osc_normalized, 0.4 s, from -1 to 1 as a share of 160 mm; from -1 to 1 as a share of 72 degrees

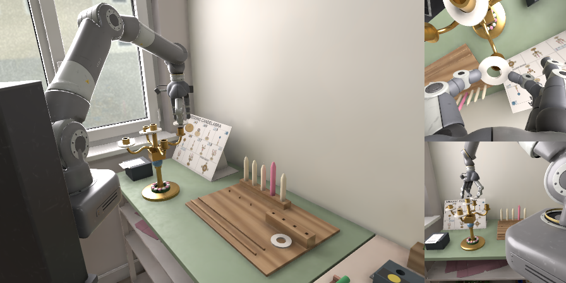R 697 -112 1083, -3 -1 -100, 97 23 -3, 51, tips 0 -39 164, 30 98 175, 0 36 166, -30 98 175. Base. Camera -496 -482 1405, 93 18 -33, 18 -98 -5

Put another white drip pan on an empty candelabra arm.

[0.020, 0.028, -0.067, -0.002, 0.003, -0.001, 0.52, 0.000, 0.006, 0.000, 0.000, -0.012, 0.002, 0.000, -0.007, -0.006, 0.000, -0.011, 0.004, 0.000, 0.000, 0.000]
